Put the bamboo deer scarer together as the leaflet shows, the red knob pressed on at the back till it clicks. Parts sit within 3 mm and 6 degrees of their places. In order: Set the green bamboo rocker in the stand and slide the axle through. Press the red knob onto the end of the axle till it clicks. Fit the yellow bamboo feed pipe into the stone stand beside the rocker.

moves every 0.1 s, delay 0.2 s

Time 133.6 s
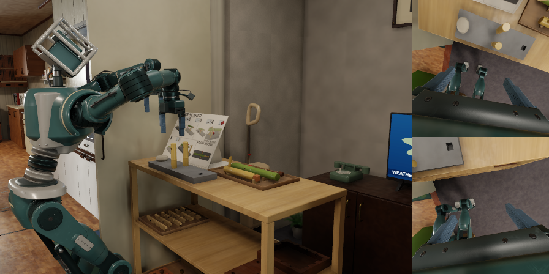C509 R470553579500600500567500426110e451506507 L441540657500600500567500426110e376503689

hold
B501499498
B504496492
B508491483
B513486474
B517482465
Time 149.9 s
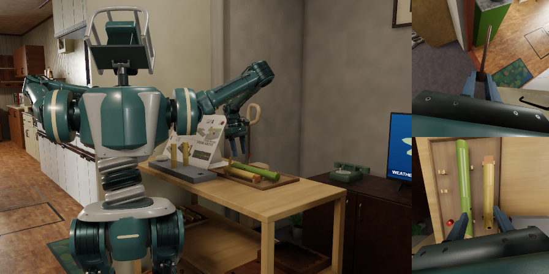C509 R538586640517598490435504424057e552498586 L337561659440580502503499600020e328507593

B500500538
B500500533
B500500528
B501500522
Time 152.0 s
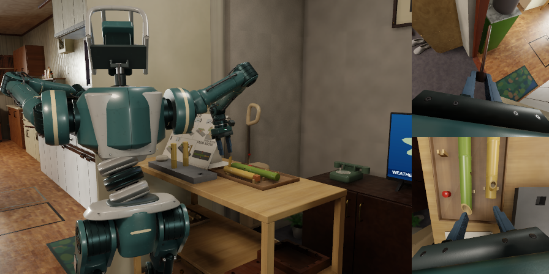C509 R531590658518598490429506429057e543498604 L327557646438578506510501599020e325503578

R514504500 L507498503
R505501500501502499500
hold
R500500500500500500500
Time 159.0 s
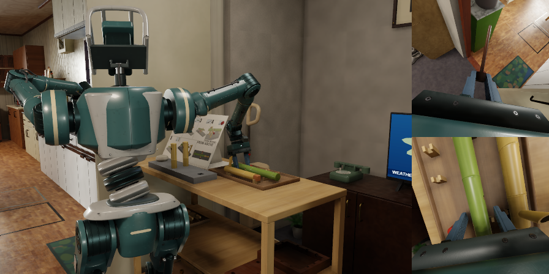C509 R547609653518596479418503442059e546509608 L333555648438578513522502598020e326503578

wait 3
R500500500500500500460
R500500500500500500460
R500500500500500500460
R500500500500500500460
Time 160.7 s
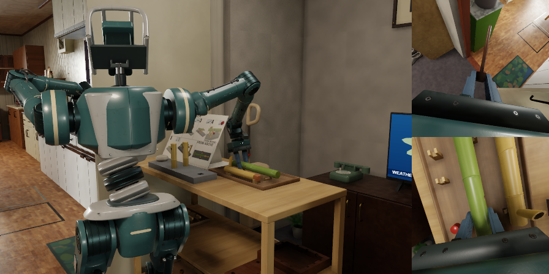C509 R547602653518596480419503441032e545502605 L334555649438578514524502597020e326502579

R470448495500480503500 L544497512497525498500
R465449494499476503500 L550497513497529498500
R463450495499473504500 L554497514496531498500
R463453495499472504500 L554497515496530497500
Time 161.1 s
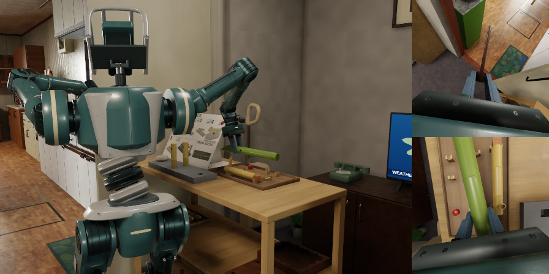C509 R537581651520597484436501423032e541489596 L348554653446580528551504586020e330501581

R463455496499472504500 L554497514497530497500
R463458496499471504500 L553497513497530497500
R464462497499470505500 L554497513497530498500
R465465498499470505500 L555497513497530498500
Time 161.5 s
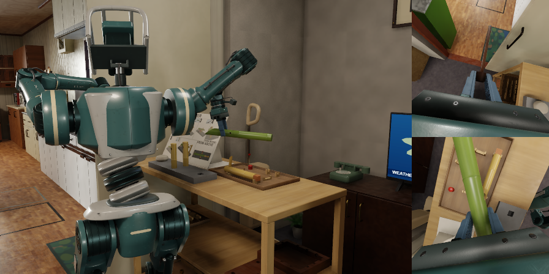C509 R521561649520598492472498404032e540484589 L371552659466583544583506555020e335502585

R467470499499470505500e501501500 L555497512496530497500
R469474499499470505500e501502503 L553498510496530497500
R470479500499470505500e502504506 L550501504497530497500
R471483500499470505500 L548505496499531497500
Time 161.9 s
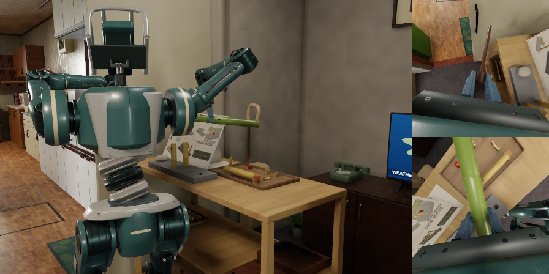C509 R506547648515599499517497401032e540485588 L395551664489587548599504514020e342504591

R473487501499471505500 L542512484499530496500
R475490501500471505500 L536519473500530496500
R477495502500471505500 L531524464501530496500
R478499502500470505500 L528527457501530496500
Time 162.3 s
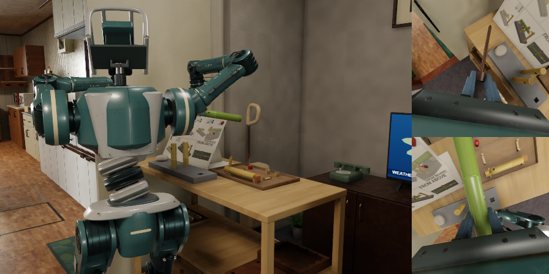C509 R494540648508600503558498418032e542488592 L414555660515588545595499470020e342510593

R479503503499470505500 L524528453501529496500
R481507504500471505500 L520528454501526497500e484521495
R483511505500471505500 L514524462501521498500e489516496
R484515505500470505500 L510517472501515499500e492512497
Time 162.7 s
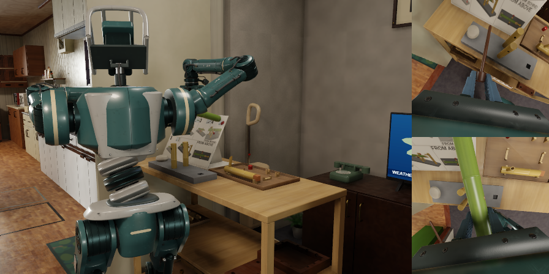C509 R485540649499600504587503451032e543493599 L425566642538585536574495433020e335520591

R486519505500470505500 L505509485500508499500e495507498
R487522505500471505500
R489525506500471505500 L500501499
R491529507500470506500
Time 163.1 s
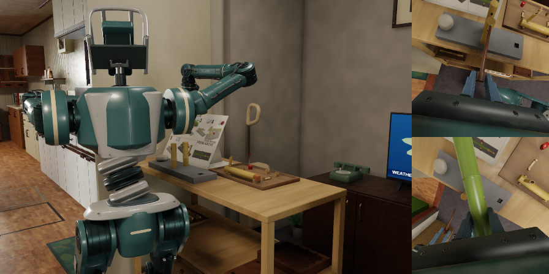C509 R479547651490600502599510493032e543500606 L429572632546584529560495420020e333523591

R492533507500470506500
R494535508501471505500
R496531507501476504500
R497524505501482504500
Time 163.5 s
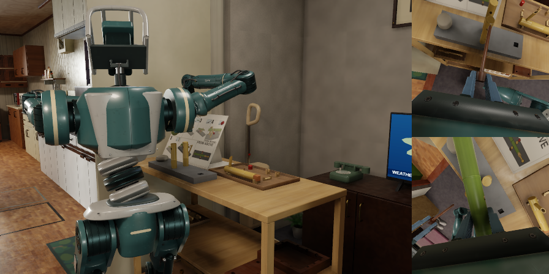C509 R475560654483598495592518535032e543507612 L429572632545584529560495420020e333523591

R498513502501490502500
hold
hold
hold
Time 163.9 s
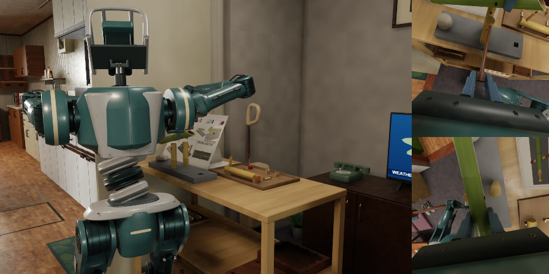C509 R474569656481598492581520555032e543509614 L429572632545584529560495420020e333523591

R500500500500500501500
hold
hold
hold
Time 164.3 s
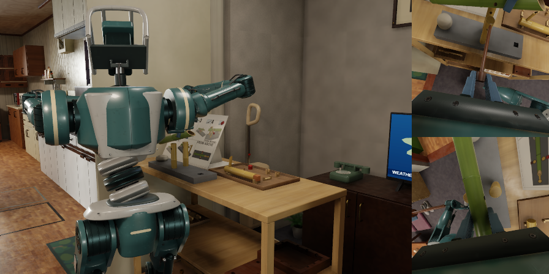C509 R474569656480598492581521555032e543510614 L429572632546584529560495420020e333523591

R500502501 L501502501
R501505501 L502506502
R501512501 L504512503500500501500
R501517501501501501500 L506517503
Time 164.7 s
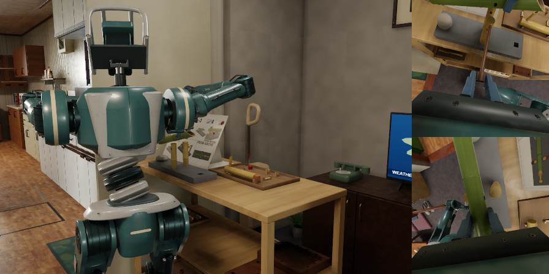C509 R474570656480598492581521555032e543510614 L429573632545584529560495420020e333524591

R500522500 L506519504
R500523500 L506519504
R500520500 L506517504499501501500
R500515500 L506514505
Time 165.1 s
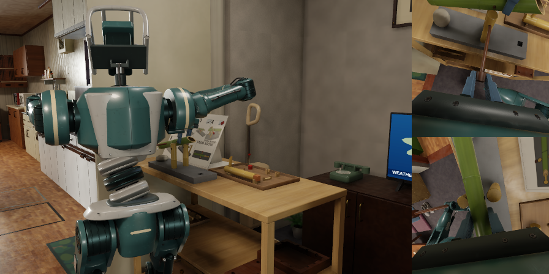C509 R474578656480598492581521554032e543513615 L432581634545585529560495420020e336527593

R500509500 L506509504500500500500
R500504500 L504506503
L502503501
R500500500
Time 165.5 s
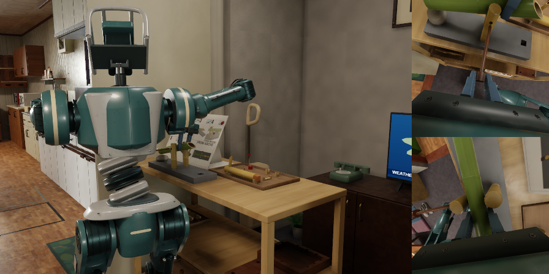C509 R474583656480598493581521554032e543514615 L434585635544585528560495420020e339530595

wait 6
L501500501
L502500501
L504500502
L504500503
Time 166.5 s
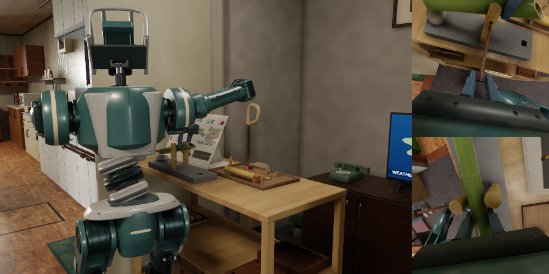C509 R474583656480598493581521554032e543514615 L435585636544585528560495420020e340530595

L505500503
L505500503
L505500503
L504500504
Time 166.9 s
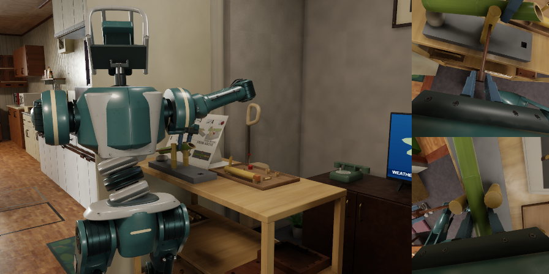C509 R474583656480598493581521554032e543514615 L436586637544585528560495420020e342530596

L504500504
L505500503
L505500503
L505500503
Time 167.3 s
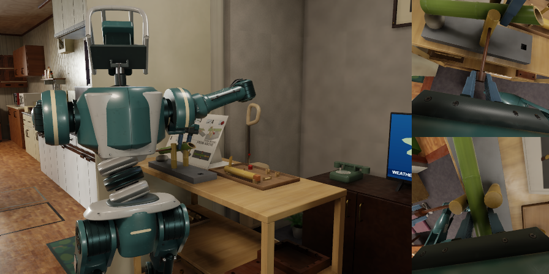C509 R474583656480598493581521554032e543514615 L438586638544585528560495420020e344530597

L504500503
L504500504
L505500504
L505500503
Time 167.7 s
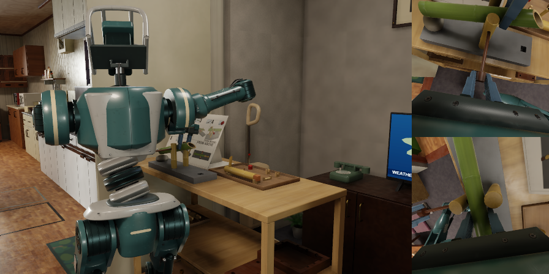C509 R474583656480598493581521554032e543514615 L440586640544585528560495420020e346531598

L505500503
L504500504
L505500504
L505500503
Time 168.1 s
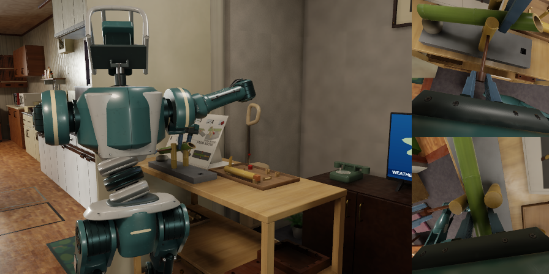C509 R474583656480598493581521554032e543514615 L442586641544585528560495420020e348531599

L505500503
L504500503
L504500503
L505500503
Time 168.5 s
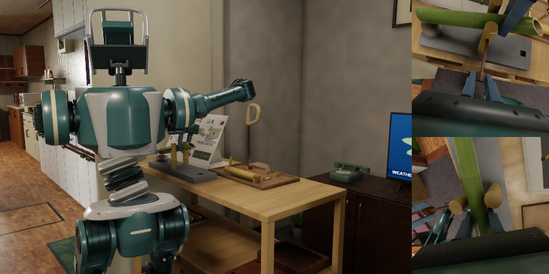C509 R474583656480598493581521554032e543514615 L444586643544585528560495420020e350531600

L505500504
L505500504
L505500503
L505500503
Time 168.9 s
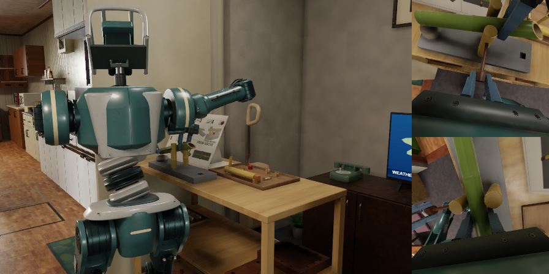C509 R474583656480598493581521554032e543514615 L446586644544585528560495420020e353531601

L505500503
L504500503
L504500503
L505500503
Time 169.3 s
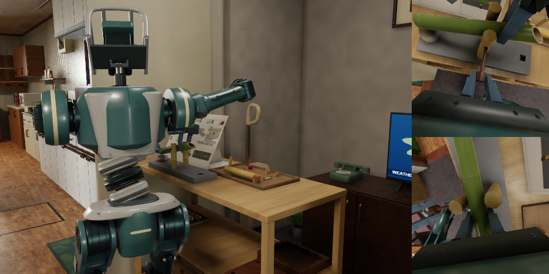C509 R474583656480598493581521554032e543514615 L448586646544585528560495420020e355531601

L505500503
L505500503
L505500504
L505500504
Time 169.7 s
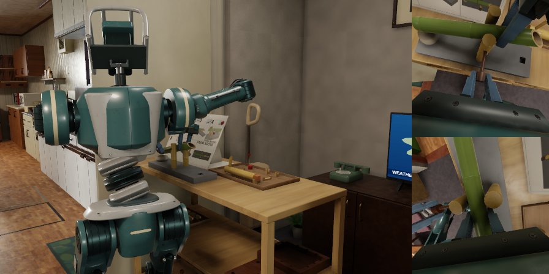C509 R474583656480598493581521554032e543514615 L450586647544585528560496420020e357532602

L505500503
L505500503
L505500503
L505500503
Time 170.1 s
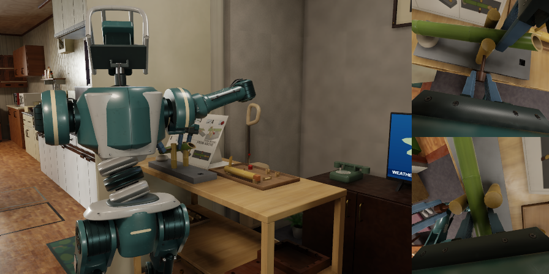C509 R474583656480598493581521554032e543514615 L452586649544585528560495420020e360532602

L505500503499501500500
L505500503
L505501503
L505501503
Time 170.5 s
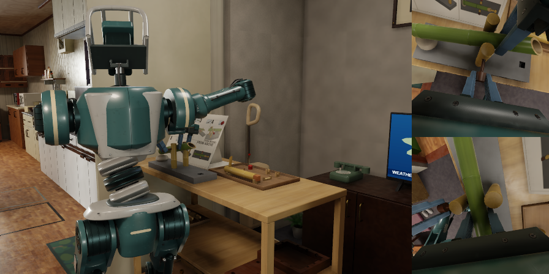C509 R474583656480598493581521554032e543514615 L454586650544585527560495420020e362532603

L505501503500500500500
L505501503
L506501504
L506501504
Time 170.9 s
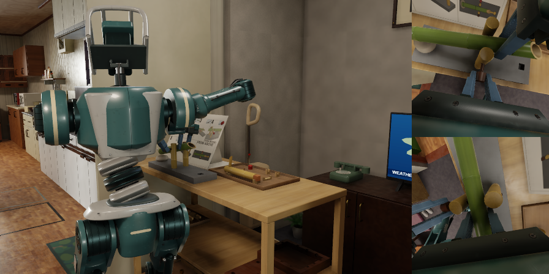C509 R474583656480598493581521554032e543514615 L456586651544585528560495420020e364533603

L505501503
L505501503
hold
hold
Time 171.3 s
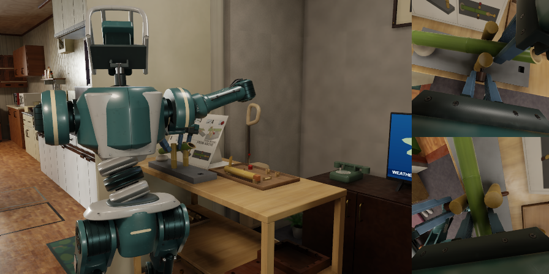C509 R474583656480598493581521554032e543514615 L458586653544585528560495420020e367533604

hold
R500500500500499500520
hold
hold
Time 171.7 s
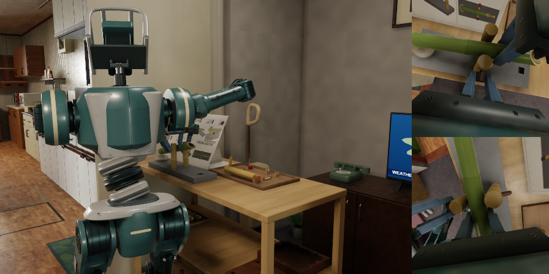C509 R474583656480598492581521555033e543513616 L458586653544585528560495420020e367533604

hold
R501498500
R502493501
R503485502
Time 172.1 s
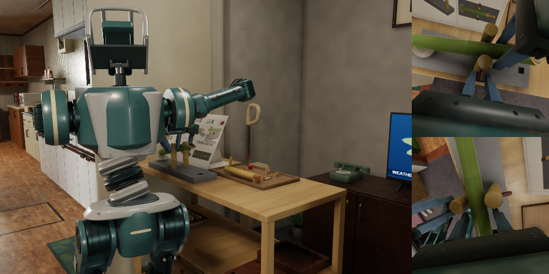C509 R474583656480598492581521555052e543513615 L458586653544585528560495420020e367533604

R505475503
R508471504501503499483
R510474507503507497500
R512482512506513495500
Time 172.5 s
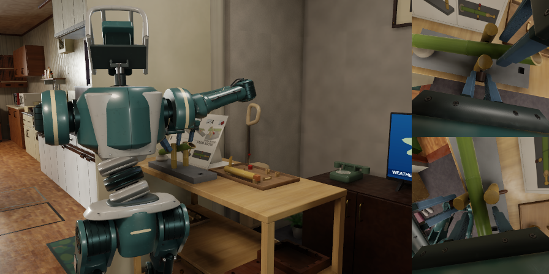C509 R476575657480598493581521555052e545514613 L458586653544585528560495420020e367533604

R514491516508519494500
R517498517510523493500
R520502517511524492500
R522503516512525491500e501494495
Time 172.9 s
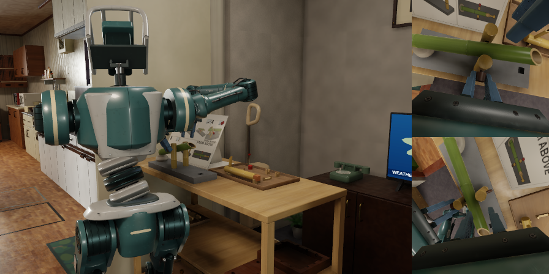C509 R481569662487599506592511537035e546514611 L458586653544585528560495420020e367533604

R524505514512525491500e500492495
R527506513512525491500e501494495
R529508511512525492500e500495496
R531509509512525492500
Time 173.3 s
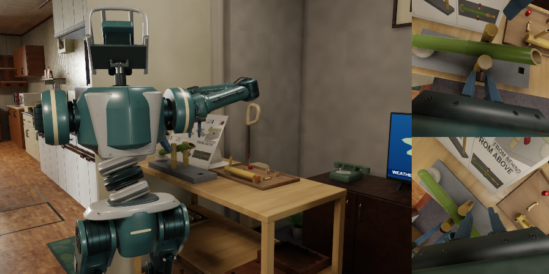C509 R491570669505597524600495502035e547512608 L458586653545585528560495420020e367533604

R533510507512525492500
R536512505512525491500
R538514503512525491500
R540516502512525492500
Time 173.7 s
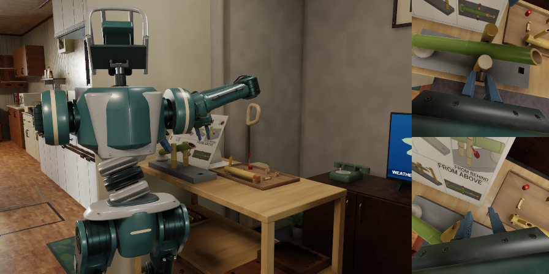C509 R504574673527590535592487464035e547510607 L458586653544585528560495420020e367533604

R543517500513525492500
R545519497513525491500
R546520496513525492500
R548522494512525492500
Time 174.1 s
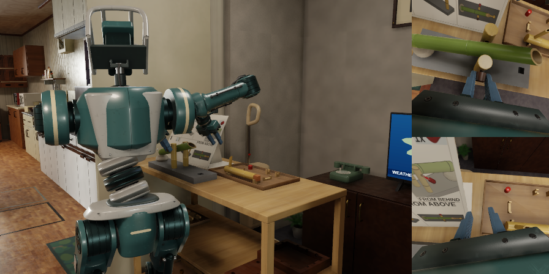C509 R522581673550579536571486431035e547510608 L458586653544585528560495420020e367533604

R549524492512525492500
R546523491512522493500
R537519492510518494500
R526513494506512496500
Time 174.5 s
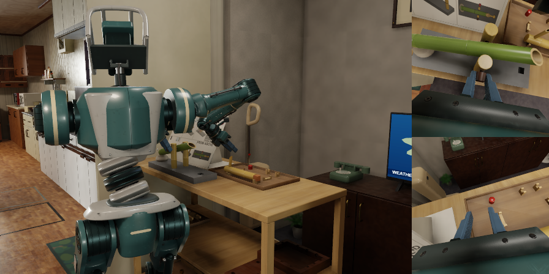C509 R542591671570566527540494409035e547516609 L458586653544585528560495420020e367533604

R512507497503506498500
hold
hold
hold
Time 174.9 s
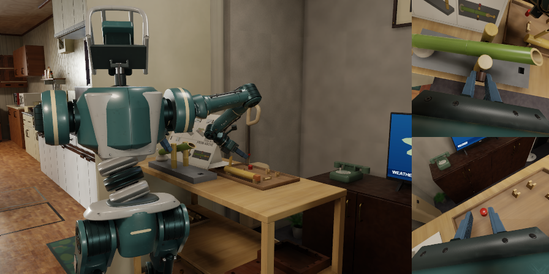C509 R551595669577560521526501403035e548519610 L458586653544585528560495420020e367533604

hold
hold
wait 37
R503504500
R505509500
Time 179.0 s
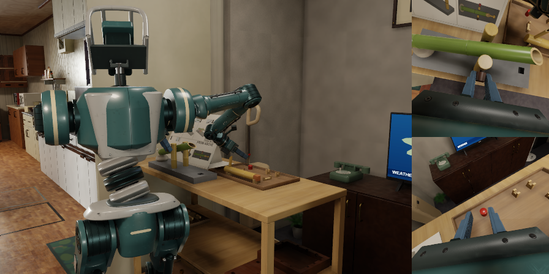C509 R551595669577560521526500403035e548519610 L458586653544585528560495420020e367533604

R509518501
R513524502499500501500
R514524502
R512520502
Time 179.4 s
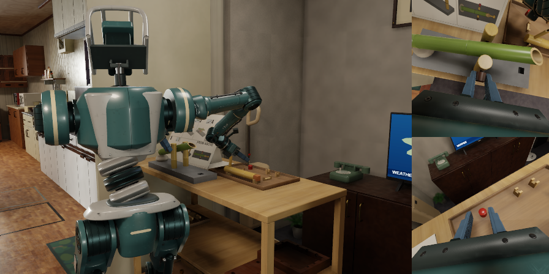C509 R555602669577561521526500403035e548523610 L458586653544585528560495420020e367533604

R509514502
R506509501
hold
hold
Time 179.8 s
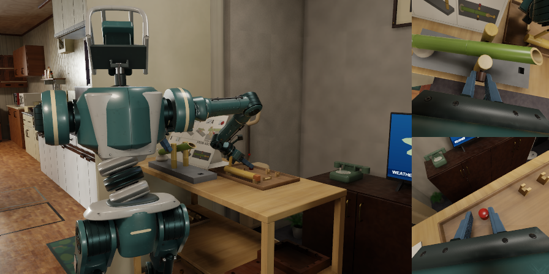C509 R559608670577561521526500403035e549528610 L458586653544585528560495420020e367533604

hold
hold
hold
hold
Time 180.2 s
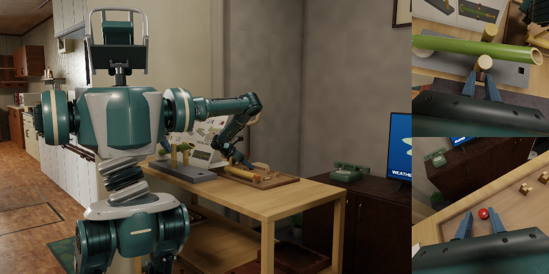C509 R559608670577561521526500403035e549528610 L458586653544585528560495420020e367533604

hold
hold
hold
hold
